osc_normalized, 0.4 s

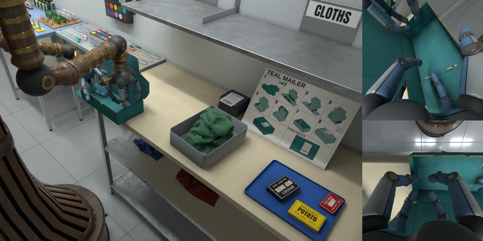R 485 -136 953, 3 -4 -100, 70 71 -1, 48, tips 0 -33 178, 35 0 179, 0 35 179, -34 -1 179. L 502 60 923, 16 -84 -51, -98 -19 0, 178, tips 0 122 175, 15 0 179, 0 -76 179, -46 0 178. Base. Camera -185 -1101 1733, 59 53 -61, 69 -72 4

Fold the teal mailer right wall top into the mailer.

[0.009, -0.001, 0.161, 0.000, 0.000, 0.000, 0.77, 0.000, 0.169, -0.034, -0.091, 0.000, 0.001, 0.001, -0.089, 0.001, 0.091, 0.002, -0.006, 0.010, -0.003, -0.006, 0.000, 0.000, 0.000, -0.85, 0.000, 0.031, -0.016, 0.000, 0.000, 0.000, 0.000, 0.000, 0.000, -0.006, 0.000, 0.005, 0.000, 0.000, 0.000]
